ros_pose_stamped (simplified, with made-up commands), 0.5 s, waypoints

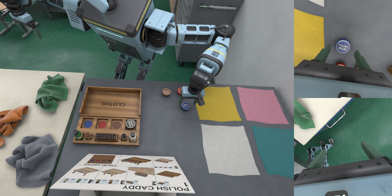R 323 -468 204, 0 0 -100, 0 -100 0, 110. L 245 537 62, 1 1 -100, 42 -91 0, 74. Base. Camera 752 496 770, -50 -21 -84, -45 89 4
right_pose: {position: {x: 0.3230, y: -0.4683, z: 0.2035}, orientation: {x: 1.000, y: 0.000, z: 0.000, w: 0.000}}
right_gripper: {position: 0.1100}
left_pose: {position: {x: 0.2454, y: 0.5373, z: 0.0618}, orientation: {x: -0.976, y: -0.216, z: -0.005, w: 0.002}}
left_gripper: {position: 0.0745}
base: {forward: 0.0000, left: 0.0000, turn_left: 0.000}

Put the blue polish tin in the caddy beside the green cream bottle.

left_pose: {position: {x: 0.2464, y: 0.5371, z: 0.0227}, orientation: {x: -0.976, y: -0.216, z: -0.001, w: 0.002}}
left_gripper: {position: 0.0685}
